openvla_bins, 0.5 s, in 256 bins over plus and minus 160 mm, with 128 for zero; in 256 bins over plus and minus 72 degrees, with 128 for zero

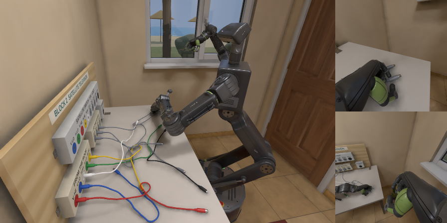R 175 -442 1259, -25 96 -10, -91 -20 36, 10, tips 17 29 107, 17 65 108, 7 44 74, -10 40 66, -21 40 59. L -56 5 1268, 25 60 76, 83 27 -48, 10, tips 18 -29 106, 18 -64 108, 7 -43 74, -10 -40 66, -22 -39 60. Base. Camera 574, 3 -89 -45

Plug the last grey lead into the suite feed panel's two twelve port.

128 128 128 128 128 128 29 128 128 128 128 128 128 128 128 128 128 128 128 128 128 128 128 128 128 128 128 128 6 127 124 128 128 132 128 128 128 128 128 128 128 128 128 128 128 128 128
